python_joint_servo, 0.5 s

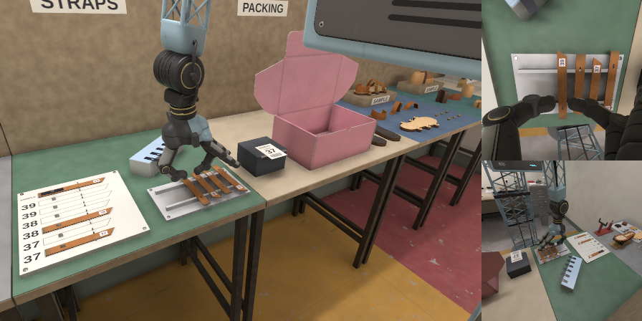R joints -1 68 12 112 89 -17 17, 592 80 69, 4 -10 -99, -18 -98 9, 19, tips 0 -22 158, 30 125 157, 0 20 161, -30 122 159. Torso joints 785. Base. Camera 12 442 496, 64 -60 -49, -66 -75 5
arm.servo_j([-0.010, 1.181, 0.208, 1.948, 1.545, -0.291, 0.293])
arm.gripper.move(0.019)
arm.move_thumb(0.000, -0.022, 0.158)
arm.move_index(0.030, 0.125, 0.157)
arm.move_middle(0.000, 0.020, 0.161)
arm.move_ring(-0.030, 0.122, 0.159)
torso.move(0.785)
base.move(0.000, 0.000, 0.000)

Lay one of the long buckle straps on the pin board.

arm.servo_j([0.015, 1.229, 0.238, 1.894, 1.707, -0.346, 0.054])
arm.gripper.move(0.018)
arm.move_ring(-0.030, 0.126, 0.156)
